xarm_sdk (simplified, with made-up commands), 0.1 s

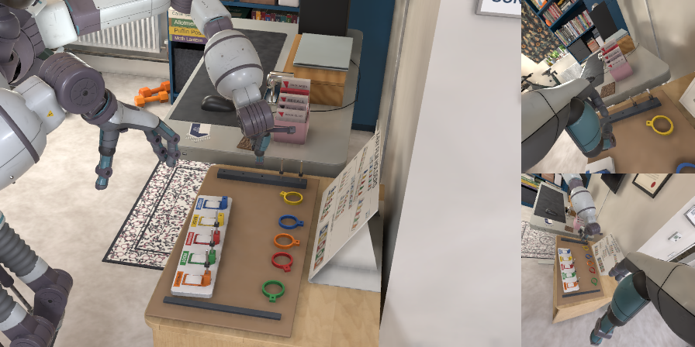R 476 -341 522, 0 0 -100, 72 70 0, 119, tips 21 -14 152, 30 130 154, 6 130 155. L 697 289 169, -1 11 -99, 7 -99 -11, 5, tips 24 -40 133, 26 -77 135, 9 -54 93. Camera 740 -1412 1230, -2 84 -55, 100 4 3
right.set_servo_cartesian([476.4, -340.9, 522.5, 180.0, -0.2, 134.3])
right.set_gripper_position(850)
right.move_thumb(21.3, -13.6, 151.9)
right.move_index(29.9, 129.6, 153.6)
right.move_middle(5.8, 130.3, 154.5)
left.set_servo_cartesian([697.0, 289.2, 169.1, -173.5, 0.2, 3.9])
left.set_gripper_position(38)
left.move_thumb(24.0, -39.6, 133.0)
left.move_index(26.5, -76.8, 135.1)
left.move_middle(8.8, -53.9, 92.9)

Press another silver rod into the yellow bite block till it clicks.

right.set_servo_cartesian([476.6, -341.3, 523.7, 180.0, -0.1, 134.3])
right.move_thumb(21.2, -13.5, 151.9)
right.move_index(30.0, 129.5, 153.6)
right.move_middle(5.7, 130.2, 154.5)
left.set_servo_cartesian([725.9, 346.3, 170.1, -173.3, -0.2, 2.9])
left.set_gripper_position(43)
left.move_thumb(23.8, -39.5, 133.0)
left.move_index(26.4, -76.9, 135.2)
left.move_middle(8.8, -54.0, 92.3)
